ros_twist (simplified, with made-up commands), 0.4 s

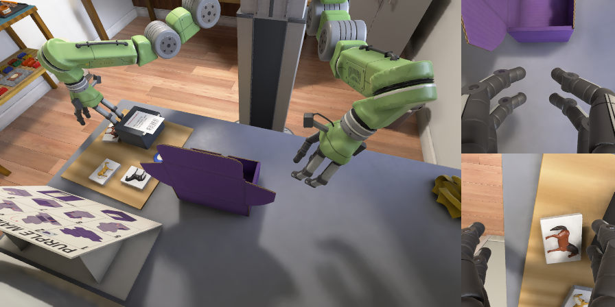R 477 -487 51, 0 0 -100, -12 99 0, 126, tips 18 -73 147, 18 73 146, -18 73 146, -18 -73 147. L 567 219 170, 15 -40 -91, -99 -4 -14, 30, tips 18 23 146, 18 -23 146, -18 -23 146, -18 23 146. Base. Camera 896 163 645, -55 -21 -81, -30 95 -4

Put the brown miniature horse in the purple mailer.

right_twist: {linear: {x: -0.001, y: 0.009, z: -0.036}, angular: {x: 0.00, y: 0.00, z: 0.00}}
right_gripper: {position: 0.126}
right_thumb: {thumb_x: 0.000, thumb_y: 0.000, thumb_z: 0.000}
right_index: {index_x: 0.000, index_y: 0.000, index_z: 0.000}
right_middle: {middle_x: 0.000, middle_y: 0.000, middle_z: 0.000}
right_ring: {ring_x: 0.000, ring_y: 0.000, ring_z: 0.000}
left_twist: {linear: {x: 0.000, y: 0.000, z: 0.000}, angular: {x: 0.00, y: 0.00, z: 0.00}}
left_gripper: {position: 0.030}
left_thumb: {thumb_x: 0.000, thumb_y: 0.000, thumb_z: 0.000}
left_index: {index_x: 0.000, index_y: 0.000, index_z: 0.000}
left_middle: {middle_x: 0.000, middle_y: 0.000, middle_z: 0.000}
left_ring: {ring_x: 0.000, ring_y: 0.000, ring_z: 0.000}
cmd_vel: {linear: {x: 0.000, y: 0.000}, angular: {z: 0.000}}
